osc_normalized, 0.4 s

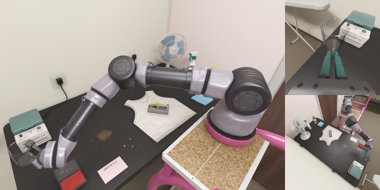R 766 532 86, 71 32 -63, 41 -91 0, 11. Camera 133 478 766, 58 -56 -59, -69 -72 1

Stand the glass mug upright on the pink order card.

[-0.324, -0.403, 0.054, -0.004, 0.001, 0.291, 1.00]
